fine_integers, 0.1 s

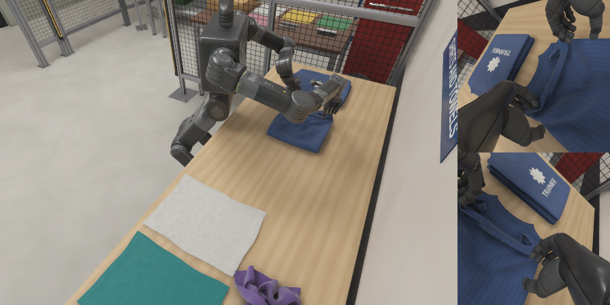R 499 20 888, -7 -22 -97, 31 92 -23, 37, tips 15 21 125, 21 73 126, 4 73 125, -13 73 122, -28 75 109. L 317 97 893, -16 -14 -98, -76 -61 21, 37, tips 15 -21 124, 21 -72 125, 4 -73 125, -13 -73 121, -28 -75 109. Base. Camera 224 -1159 1761, -13 68 -72, 98 18 0
49851,1968,88828,-4972,-30479,3499,3708,1474,2065,12481,2098,7278,12551,419,7266,12518,-1261,7276,12165,-2803,7524,10919,31730,9736,89268,26494,-12736,-1242,3674,1521,-2088,12419,2104,-7234,12503,429,-7290,12489,-1254,-7325,12125,-2758,-7492,10902,0,0,0

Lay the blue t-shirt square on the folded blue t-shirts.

49826,2187,88237,-4944,-30304,4192,3679,1530,2034,12476,2061,7323,12565,382,7324,12560,-1258,7281,12161,-2794,7530,10916,31308,8421,88804,26714,-11023,-1417,3703,1533,-2048,12380,2107,-7229,12505,423,-7357,12557,-1252,-7329,12122,-2805,-7495,10942,-1,12,6
